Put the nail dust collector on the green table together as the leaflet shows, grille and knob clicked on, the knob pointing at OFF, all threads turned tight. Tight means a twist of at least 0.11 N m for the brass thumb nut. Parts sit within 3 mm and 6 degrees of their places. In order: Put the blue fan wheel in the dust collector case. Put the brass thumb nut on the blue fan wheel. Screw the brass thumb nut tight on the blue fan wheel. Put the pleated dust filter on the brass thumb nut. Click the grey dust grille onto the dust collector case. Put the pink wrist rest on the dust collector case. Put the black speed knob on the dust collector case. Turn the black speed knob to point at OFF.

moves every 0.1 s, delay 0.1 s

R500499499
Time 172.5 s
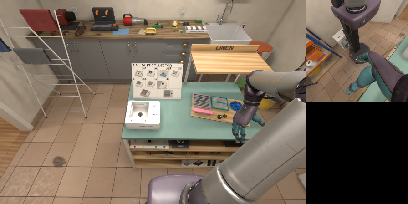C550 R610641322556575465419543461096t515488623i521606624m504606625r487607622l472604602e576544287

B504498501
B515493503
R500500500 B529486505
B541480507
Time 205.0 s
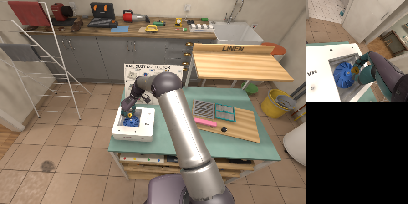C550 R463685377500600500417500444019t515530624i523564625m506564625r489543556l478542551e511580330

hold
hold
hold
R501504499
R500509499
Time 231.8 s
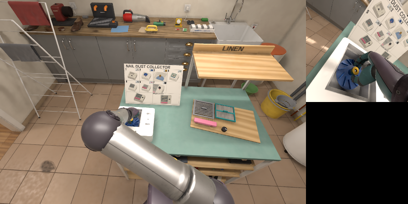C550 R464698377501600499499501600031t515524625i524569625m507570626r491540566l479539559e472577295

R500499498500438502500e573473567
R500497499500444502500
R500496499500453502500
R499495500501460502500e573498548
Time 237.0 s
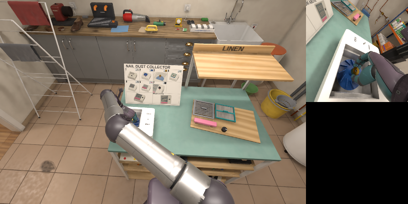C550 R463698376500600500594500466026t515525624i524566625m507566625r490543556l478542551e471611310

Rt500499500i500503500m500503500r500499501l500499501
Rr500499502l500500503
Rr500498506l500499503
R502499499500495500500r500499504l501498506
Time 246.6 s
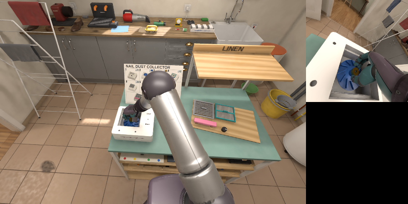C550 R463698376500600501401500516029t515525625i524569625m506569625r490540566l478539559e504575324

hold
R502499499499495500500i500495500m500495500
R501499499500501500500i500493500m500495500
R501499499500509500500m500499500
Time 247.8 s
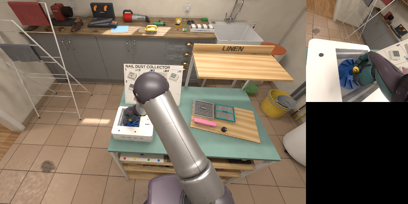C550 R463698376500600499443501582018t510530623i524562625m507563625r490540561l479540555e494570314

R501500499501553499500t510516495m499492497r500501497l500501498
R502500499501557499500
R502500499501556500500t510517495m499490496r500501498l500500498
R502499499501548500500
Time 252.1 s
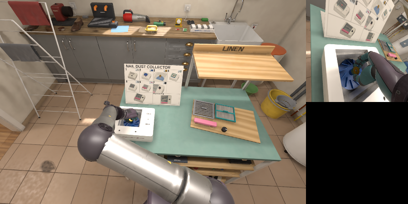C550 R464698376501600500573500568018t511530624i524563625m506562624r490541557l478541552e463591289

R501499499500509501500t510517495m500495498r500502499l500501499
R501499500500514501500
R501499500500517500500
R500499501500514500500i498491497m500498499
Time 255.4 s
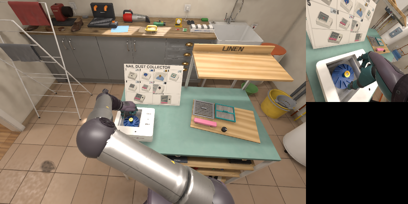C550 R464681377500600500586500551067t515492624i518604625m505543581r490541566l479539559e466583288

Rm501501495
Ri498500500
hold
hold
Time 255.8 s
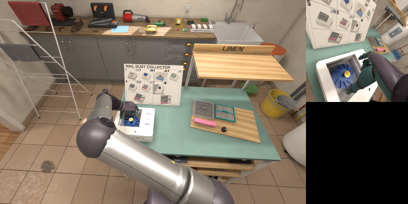C550 R464681377500600500586500551072t515488623i515606624m506544574r490541566l479539559e466583288

hold
R506496499501499500500t500517502i500489502
R513493500501498501500
R527488502503496501500t500514501i500487501
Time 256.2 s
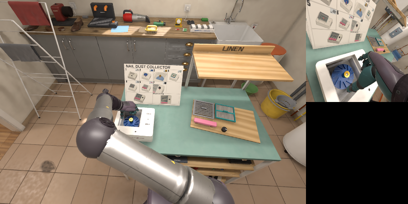C550 R465680377500600501586500552054t515501625i515596626m506544574r490541566l479539559e466582287

R540484503504494502500t500509500i500489500
R553482504505493502500t500510500i500490500
R561482504506492503500t500511499i500490499
R567486504507492503500t500509500i500490500
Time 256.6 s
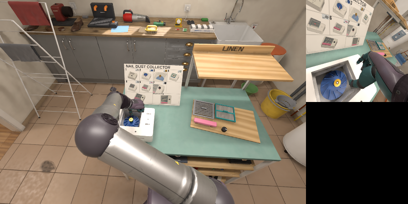C550 R481674379497600506581499558035t515513625i515582626m506544574r490541566l479539559e471572285

R569490504507492504500t500509500i500488500
R571495503506491504500t500509500i500488500
R571499503506491504500t500510500i500489500
R571502503506491504500t501504500i500494500
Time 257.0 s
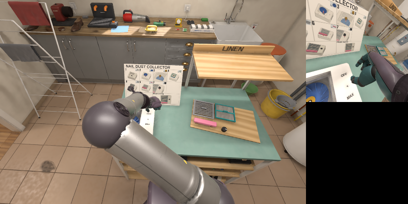C550 R504672381491599512575498566016t515525625i515568626m506544574r490541566l479539559e479563289

R571505503506492505500t500504500i500496500
R571507503506492505500t500502499i500496499
R571508503506492505500t501509498i501490498m500500498r500500499l500500499
R570509504506491505500t500503499i500496499m500500499r500499500l500499500
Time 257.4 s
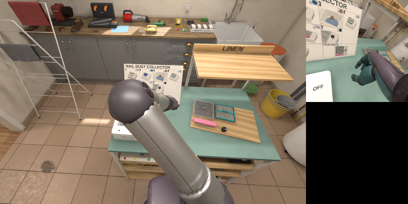C550 R528675383484597517568498573007t515530624i516561625m506544574r490541566l479539559e493558301

R570509505506491505500t501508498i501493498m500500498r500500498l500500499e569493544
R570508506505491506500t499497501i499506501m500500501r500500501l500500501e576496540
R570507506505492506500
R571506506504492507500m500500502
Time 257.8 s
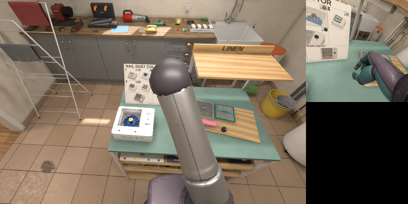C550 R551678385477595521560497580006t515531624i515562625m506544574r490540566l478539560e517556315

R571506507504492506500
R572505508504492506500e582510516
R572504509504492506500e575515512
R572503509504492507500e570520509
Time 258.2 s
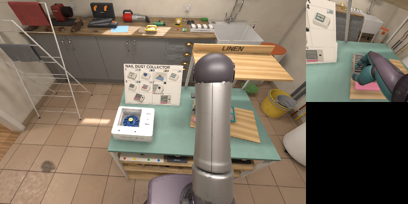C550 R574680389468592523552497585009t515530624i515564625m506544575r490540566l478539560e545559322

R571504509504492507500
R571504509503492507500
R571505509503492507500
R570506510502492506500
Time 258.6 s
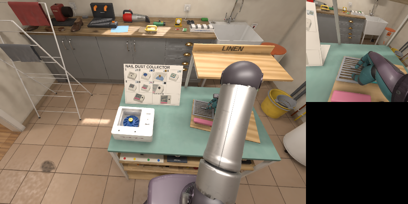C550 R598681393458588522544498590009t515530624i515564625m506544575r490540566l478539560e566568324

R569509510502492506500
R567514510502492506500
R563520509502493507500
R552526506502494506500
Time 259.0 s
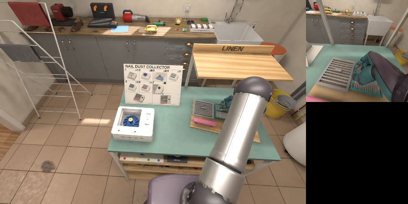C550 R620686396449584519535499594009t515530624i515564625m506544575r490540566l478539560e583586326

R539529504501495505500
R523526502501496503500
R511519501
R503511500
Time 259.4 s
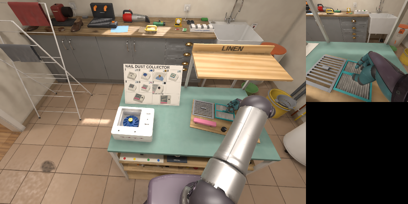C550 R630695397444581517530501595009t515530624i515564625m506544575r490540566l478539560e592603324

R500504500501500500500
hold
hold
R499499499
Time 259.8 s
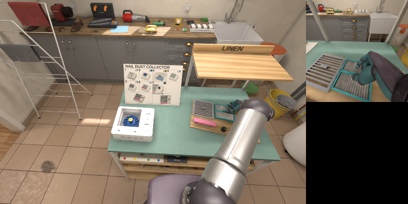C550 R631696398444581517530500595009t515530624i515564625m506544575r490540566l478539560e593605324

hold
hold
hold
R498499499
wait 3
R498503500500501500500
R498507500
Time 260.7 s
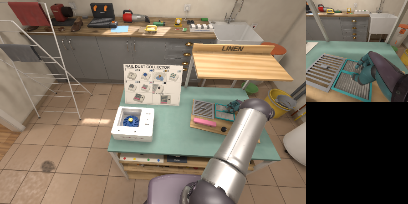C550 R631696398444581518530500595009t515530624i515564625m506544575r490540566l478539560e593605324

R497513499500501500500
R498515499500501500500t500505500i500496500
R499513499
R499509499t500505500i500495500
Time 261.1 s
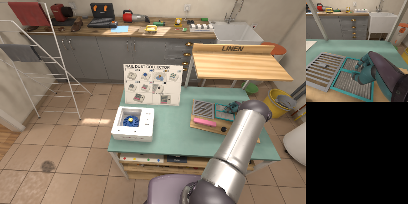C550 R630702398444581518531500595003t515534624i516560625m506544575r490540566l478539560e593608325

R499505499t500504500i500495500
Rt500504500i500495500
Rt500504500i501495500
Rt499505500
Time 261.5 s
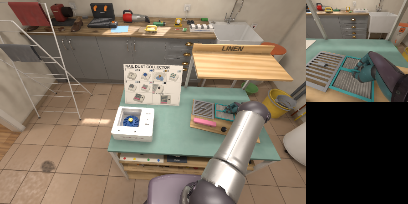C550 R630702398444581518531500595000t516537625i516556626m506544575r490540566l478539560e593609325

Rt499502500i500498500
Rt499505498i501494498m500500499r500500499l500500499
Rt500509496i502490496m500500497r500500497l501500497
Rt500512495i502487495
Rm500500497r500500497l501501497
Rm500500497r500500497
R499499499m500500497r500500497l500500498
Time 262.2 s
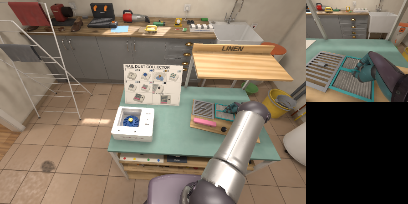C550 R630703398444581518531500595000t516538624i516554626m506544570r490540562l479540556e593609325

R499496499m500500497r500500497l500500498
R501491498
R505485496500499500500t500507498i502492497m500500497r500501497l500501498
R510479493500498500500t500504499i501495498m500500497
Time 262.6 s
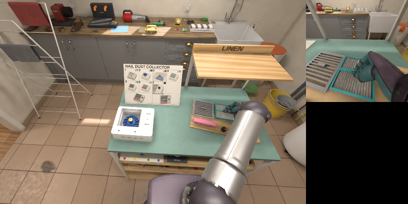C550 R631700397444581518531500595000t516538624i516554626m506544567r491541559l479540553e593608324

R515474488500496500500r499501499
R511469483500495500500m500501500
R499465479500494500500t500506498m500500501r500501501l500500501
R480464478500494500500
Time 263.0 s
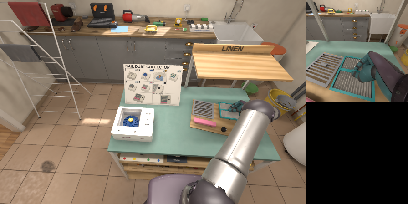C550 R634691392443581515526500597000t516538624i516555625m506544566r490541558l478541553e594602322

R461465479500493500500
R447469481500493500500t501506498i501493498
R439473484500493500500t501507498i501492498
R435477486500493500500t501509498i501491497m500500499r499500499l500500499
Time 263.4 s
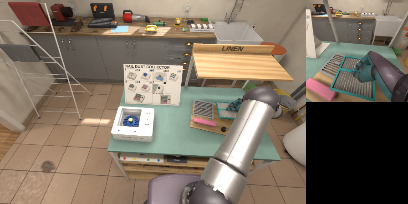C550 R619680386443581511519500598000t516538624i516555626m506544566r490542559l478541554e585584323

R432480488500493500500t501510497i501490496m500501498r499501498l500501498e466457497
R431482489500493500500t501511496i502489496
R431484490500494500500t502512496m500501498r500501498
R431485491500495500500
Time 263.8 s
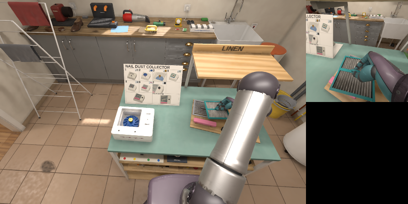C550 R597674382442581507512499599000t516539624i516555626m506545564r490543557l478542552e574570322

R431486492500495500500i502488495l500500499
R430487492500495501500
R430488492500496501500
R431489493499497500500
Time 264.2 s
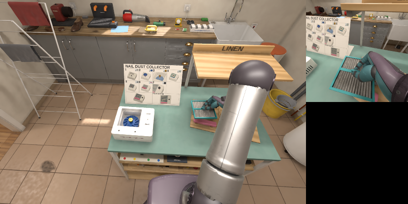C550 R573670380442581505507499600000t516539624i516554625m506545563r490543556l478542551e562560319

R431489493499497500500t501508498i501492498
R431489494t501505499i501495499m500499501r500500501l501500501
R431490494500498500500m500499502r500499502l501499502
R431491494i501494498r500499502
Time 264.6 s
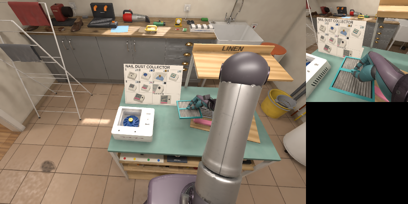C550 R550666378442581502504500600000t516538625i516555626m507545564r490543557l478541552e551552314

R431493494500499500500m500500502r500499502l501499502
R430493495
R431494495
R431495495
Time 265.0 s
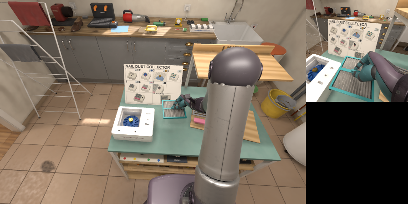C550 R523664377442581502503500600000t516538625i516555626m507545566r490542559l479540554e541547309

R431497495
R430498496500501500500
R430500497501502500500
R431502497501503500500e459503495
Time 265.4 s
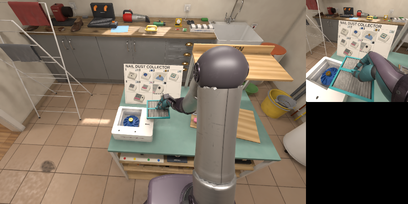C550 R502664376442581503504500600000t516538625i516555626m507545566r490542559l479540554e531546306

R431506497500503500500e454507497
R433511498500503500500
R435517499500504500500
R443524499500504500500
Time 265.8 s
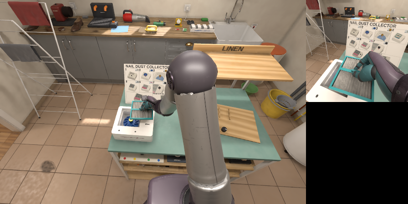C550 R479667376442581505508500600000t516538625i516555626m507545566r490542559l479540554e516549306

R453530500500504500500t501506498
R466531500501503500500t501507497i501493497
R478530500501503500500t501508497i501492497m500500499r500501499l500501499
R488524500t501505498i501495498
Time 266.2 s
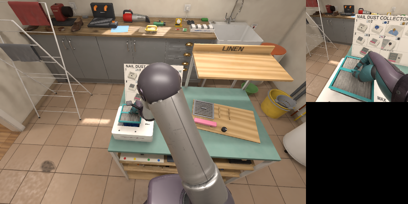C550 R465678376442581507512500599000t516538624i516555625m507545566r490542559l479541553e501558308

R495517500e482517504
R499510499m500499501r500499501l500499501
R500505499
hold
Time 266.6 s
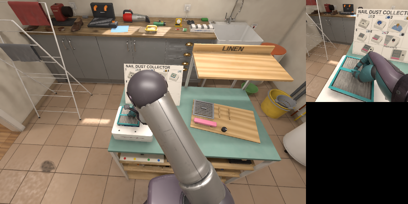C550 R463683376442581508513500599000t516538624i516555625m507544566r490542559l478540554e496562309

hold
R501499499
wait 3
R502499499
hold
R503499499
hold
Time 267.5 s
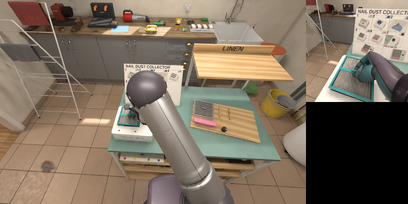C550 R464683377442581508513499599000t516538624i516555625m507544567r490541559l478540554e496562309

hold
hold
R500500499497500497500
R500500499495499495500
R500501499495499495500
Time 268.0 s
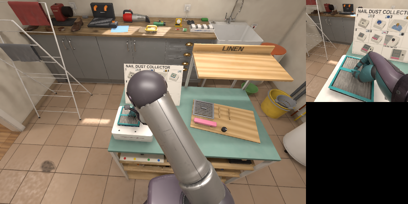C550 R464683376444583505512502599000t516538624i516555625m507544567r490541559l478540554e497562309

R501503499
R499503501
R498502502
R498501502
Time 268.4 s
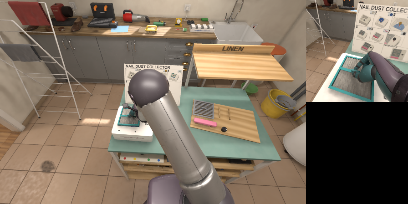C550 R463684377447585503512504599000t516538624i516555625m507544567r490541559l478540554e497562310

R499501501501500501500
R500501500502500502500
R501502499503500502500
R502504498503500502500
